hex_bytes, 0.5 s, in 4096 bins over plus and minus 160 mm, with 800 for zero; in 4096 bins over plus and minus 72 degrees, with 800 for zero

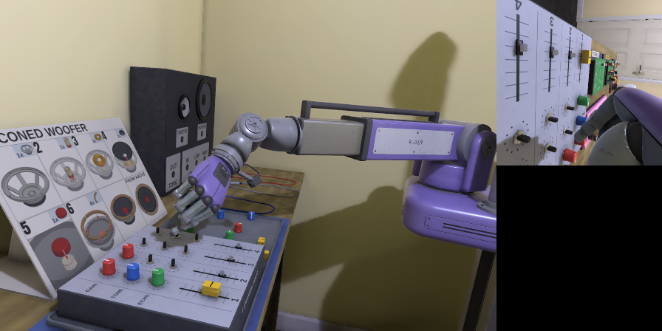R -110 237 546, -73 68 -10, 19 6 -98, 13, tips 15 24 122, 15 70 123, 6 35 85, -9 31 75, -18 32 68. Camera 332, 2 22 98, 100 -7 0

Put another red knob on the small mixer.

C075F155D73E82E77FD8580080080080080080080180880C80080181E800800800
